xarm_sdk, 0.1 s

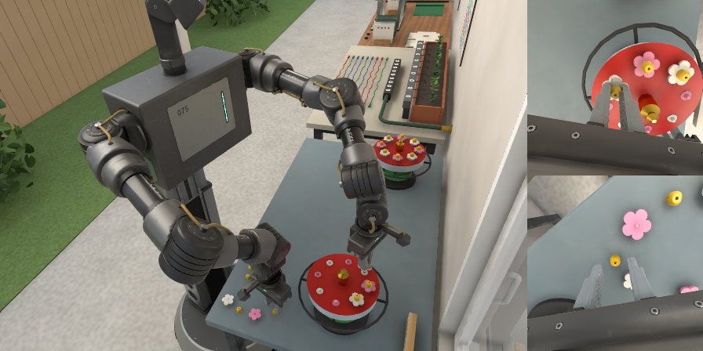R 443 -132 842, 0 1 -100, -100 5 0, 33. L 621 56 986, 0 0 -100, -9 -100 0, 14. Base. Camera 884 -544 1805, -56 55 -62, 75 65 -10
right.set_servo_cartesian([443.5, -132.0, 842.3, 179.9, 0.3, -92.7])
right.set_gripper_position(257)
left.set_servo_cartesian([620.7, 55.9, 985.7, 179.9, 0.1, -5.1])
left.set_gripper_position(107)
base.move(0.0, 0.0, 0.0)

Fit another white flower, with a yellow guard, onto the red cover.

right.set_servo_cartesian([443.3, -131.1, 836.1, 179.9, 0.3, -92.7])
left.set_servo_cartesian([620.9, 55.9, 981.5, 179.9, 0.1, -5.6])
left.set_gripper_position(0)
